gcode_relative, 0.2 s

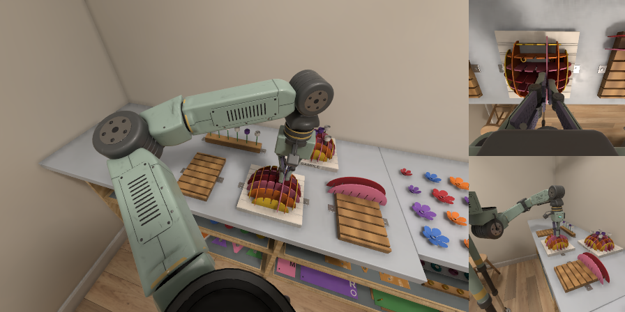R 572 -170 107, 0 0 -100, -35 -94 0, 1. Base. Camera 238 -5 514, 72 -4 -70, -6 -100 0

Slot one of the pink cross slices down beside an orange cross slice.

G91 G1 X0.1 Y0.1 Z6.5 A0.0 B-0.1 C0.0 S16.4
